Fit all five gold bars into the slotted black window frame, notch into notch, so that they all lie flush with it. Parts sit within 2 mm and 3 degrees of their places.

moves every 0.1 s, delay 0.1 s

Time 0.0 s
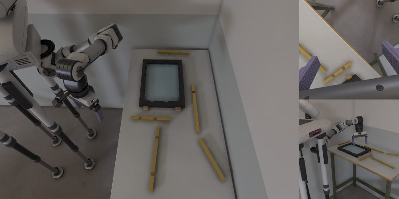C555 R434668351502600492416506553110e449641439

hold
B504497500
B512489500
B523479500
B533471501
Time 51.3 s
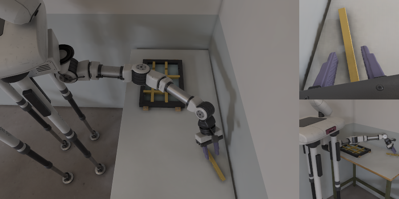C555 R567722326524578442408500461042e482683417

hold
R500501500
R500507500
R500514500
R500517500499500500500
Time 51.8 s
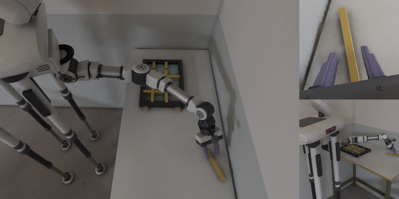C555 R567723327525578442408501461042e482684417

R500515500
R500509500
hold
hold
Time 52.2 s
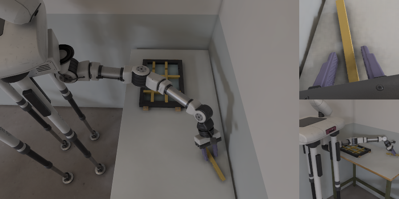C555 R567729326525577441408500461042e482687417

R500501500500500500460
R500501500500500500460
R500500500500500500460
hold
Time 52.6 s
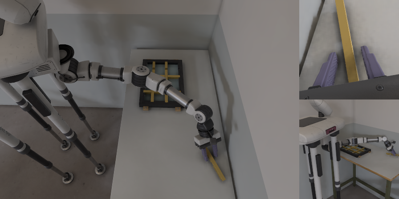C555 R567729326525577441408500461042e482687417

hold
R500500500500500500467
hold
hold
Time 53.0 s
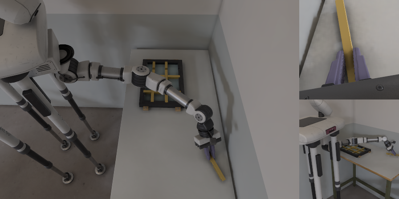C555 R567729326525577441408500461015e482687417

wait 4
R500489501
R499478505
R494471518500497500500
R488473532500495500500
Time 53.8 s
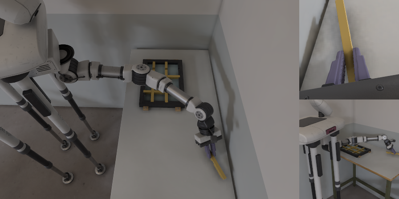C555 R567723328525577442408500461015e482685418

R484480543500492500500e493498556
R482489548500489500500e489501558
R481496550499487500500e484499560
R481498551499487500500e481499556
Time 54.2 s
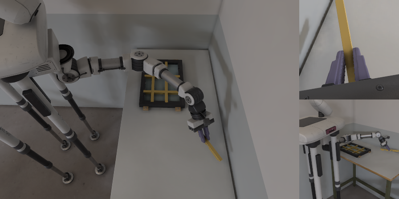C555 R559717346533577446414501449015e479683440

R481498551500488500500
R481499551500488501500
R481499551500487501500
R481499552500487500500
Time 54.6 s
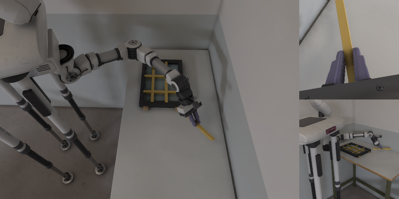C555 R551716367542577452425500434015e470682462

R481499551500487500500
R481499551500487500500
R481499551500487500500
R481500552500488500500
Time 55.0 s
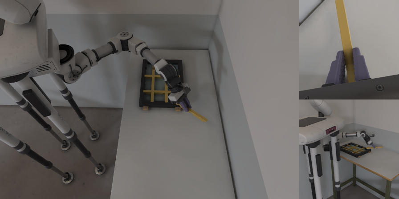C555 R543716389551577461439500421015e458682479

R481500551500488500500
R481500551500487500500
R480499551500487501500
R480499551500488501500
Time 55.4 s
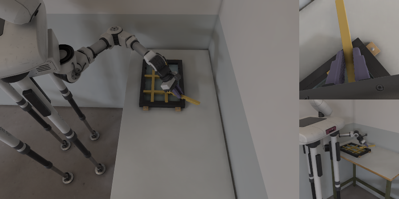C555 R534717410557577471454500411015e442682492

R480499551500488500500
R480500551500487500500
R480500552500487500500
R480500552500487500500
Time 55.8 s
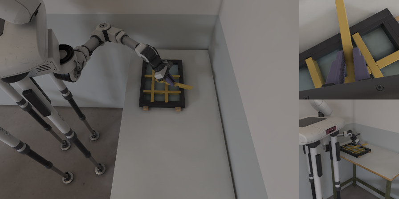C555 R526717432561577482471500404015e425683501

R480500551500487500500
R480500551500488500500
R481502550501489500500
R481505546501490500500
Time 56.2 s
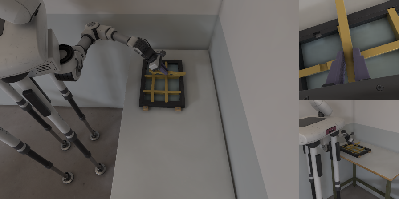C555 R517717453563577493489500401015e407684506

R485508535500493500500
R490510523
R496507511
R499503504
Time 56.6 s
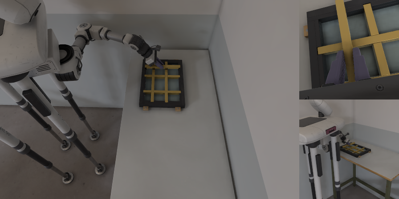C555 R511720467564577498497500400015e394686507

hold
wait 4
R500499499
hold
hold
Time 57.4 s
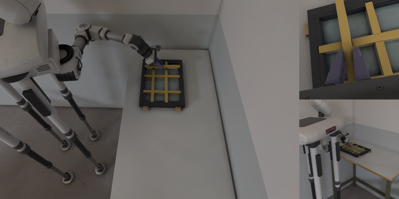C555 R511721467564577498497500400015e393687507

hold
R500502500501500501500
R501505500
R501506499
R500506499
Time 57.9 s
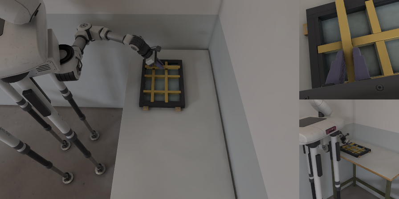C555 R512722467563578499497501400015e394686507

R500507500
R500508500
R500508500
R500508500
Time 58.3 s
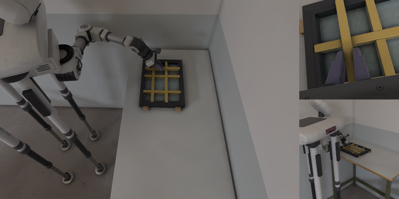C555 R512725467563578499497501400015e394688506

R500508500
R500510500
hold
hold
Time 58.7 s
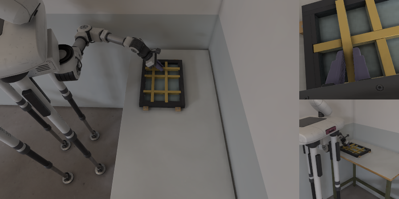C555 R512725467564577498497501400015e393689506

hold
R500504500500500501500
R500499501
R500500501
R500503500500500500500
